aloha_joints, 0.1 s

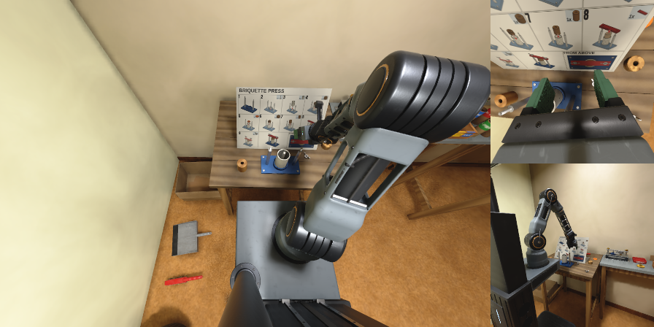R joints 20 18 134 102 18 54, 469 -90 1001, 57 10 -81, 16 -99 -2, 68. Torso joints 584. Base. Head 0 62. Camera 5 167 1593, 47 0 -88, 0 -100 0
[0.350, 0.312, 2.342, 1.779, 0.306, 0.936, 0.72, 0.584, 0.000, 0.000, 0.000, 0.000, 1.080]

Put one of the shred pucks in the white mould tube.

[0.448, 0.372, 2.261, 1.497, 0.266, 1.218, 0.72, 0.584, 0.000, 0.000, 0.000, -0.001, 1.078]
